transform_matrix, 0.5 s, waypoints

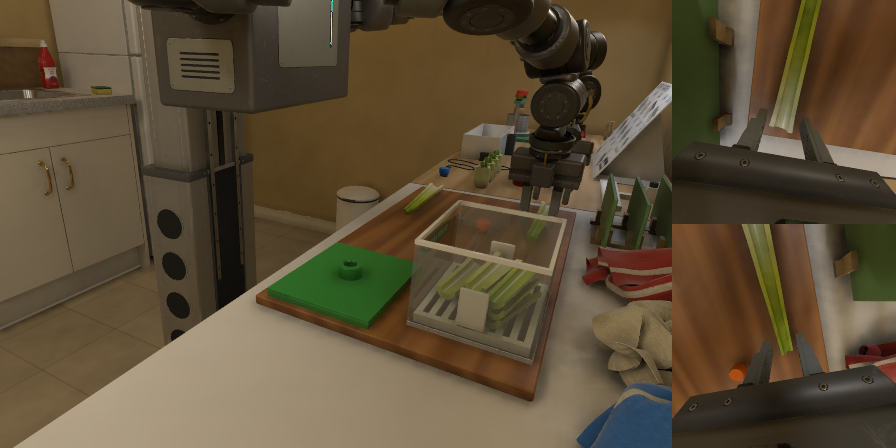R 532 122 52, 2 14 -99, 99 -14 0, 33. L 556 289 51, -2 -14 -99, -99 14 0, 46. Base. Camera 501 -726 318, -37 86 -35, 91 40 3
right matrix: 0.141 0.990 0.020 0.532 0.980 -0.143 0.140 0.122 0.142 0.000 -0.990 0.052; gripper: 0.033
left matrix: -0.140 -0.990 -0.020 0.556 -0.980 0.142 -0.140 0.289 0.141 0.000 -0.990 0.051; gripper: 0.046
base: 0.000 0.000 0.000

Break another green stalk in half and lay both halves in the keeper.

right matrix: 0.140 0.990 0.018 0.532 0.980 -0.141 0.139 0.121 0.140 -0.002 -0.990 0.032; gripper: 0.014
left matrix: -0.134 -0.991 -0.022 0.556 -0.981 0.136 -0.138 0.288 0.139 0.003 -0.990 0.032; gripper: 0.028
